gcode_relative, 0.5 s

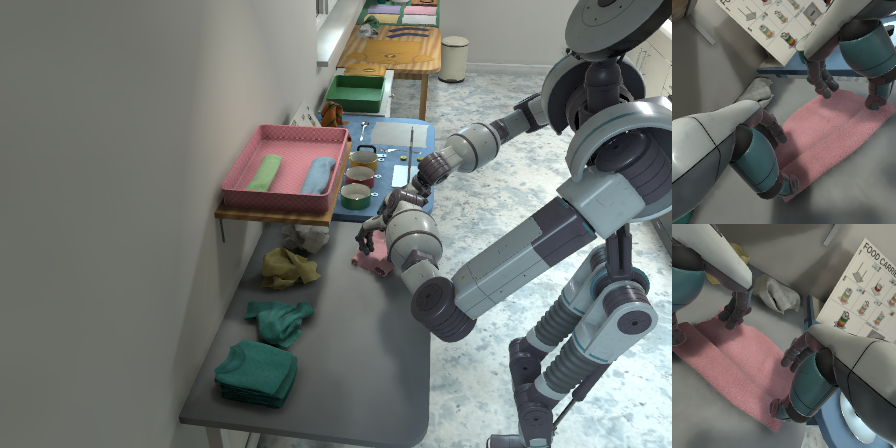R 503 -348 796, -7 2 -100, 97 -22 -7, 61, tips 21 17 153, 30 99 154, 6 99 154. L 553 -193 794, -6 4 -100, -84 54 7, 62, tips 21 -17 153, 30 -99 155, 6 -99 154. Base. Camera 456 1285 1892, 13 -82 -56, -99 -15 -1

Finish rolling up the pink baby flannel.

T1 G91 G1 X-14.8 Y6.1 Z4.6 A-1.6 B-3.4 C0.0 S32.9
T1 M100 (thumb) 0.1 10.8 0.1
T1 M100 (index) 0.0 -12.4 0.1
T1 M100 (middle) 0.0 -8.7 0.0
T2 G91 G1 X-11.9 Y5.4 Z3.9 A-1.1 B-3.1 C0.0 S29.2
T2 M100 (thumb) 0.1 -14.2 0.1
T2 M100 (index) 0.0 11.5 0.1
T2 M100 (middle) 0.0 11.2 0.0
